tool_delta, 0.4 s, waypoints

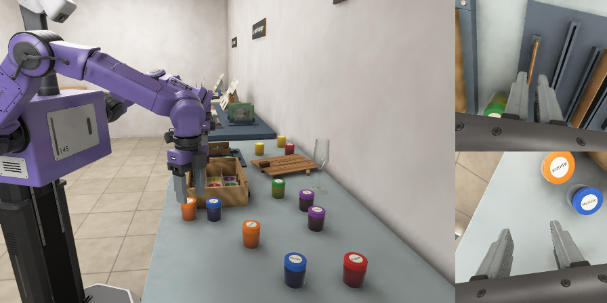R -96 325 680, 0 100 0, 63 0 77, 51. L -100 359 1181, 0 100 0, -10 0 100, 14. Base. Camera 434, 0 30 95, 100 1 0

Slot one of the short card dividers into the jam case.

R500500500 L465500523500501500500
